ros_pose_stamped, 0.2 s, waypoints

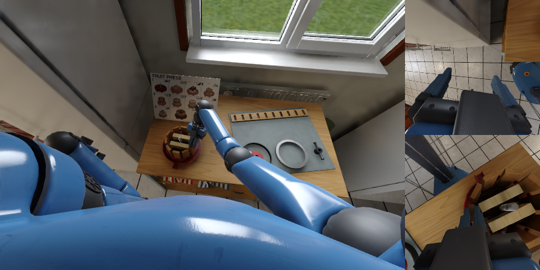R 445 106 129, -49 21 -85, 38 92 0, 11. L 287 511 293, 23 33 -92, -21 -90 -38, 94. Base. Camera 94 8 910, 47 6 -88, 12 -99 0
right_pose: {position: {x: 0.4454, y: 0.1061, z: 0.1295}, orientation: {x: -0.188, y: -0.942, z: -0.055, w: 0.273}}
right_gripper: {position: 0.0106}
left_pose: {position: {x: 0.2867, y: 0.5115, z: 0.2929}, orientation: {x: -0.970, y: 0.127, z: -0.094, w: 0.183}}
left_gripper: {position: 0.0940}
base: {forward: 0.0000, left: 0.0000, turn_left: 0.000}

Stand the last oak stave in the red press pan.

right_pose: {position: {x: 0.4454, y: 0.1061, z: 0.1255}, orientation: {x: -0.187, y: -0.942, z: -0.054, w: 0.273}}
right_gripper: {position: 0.0206}
left_pose: {position: {x: 0.2872, y: 0.5112, z: 0.2935}, orientation: {x: -0.970, y: 0.128, z: -0.094, w: 0.183}}
base: {forward: 0.0000, left: 0.0010, turn_left: 0.000}
